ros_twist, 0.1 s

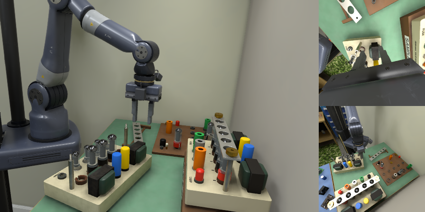R 336 -295 977, -1 -1 -100, 76 -64 0, 41. Base. Camera 33 -991 1255, 44 85 -29, 89 -44 7

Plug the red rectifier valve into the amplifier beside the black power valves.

twist: {linear: {x: 0.200, y: 0.060, z: -0.014}, angular: {x: 0.02, y: -0.03, z: 1.78}}
gripper: {position: 0.041}
cmd_vel: {linear: {x: 0.000, y: 0.000}, angular: {z: 0.00}}
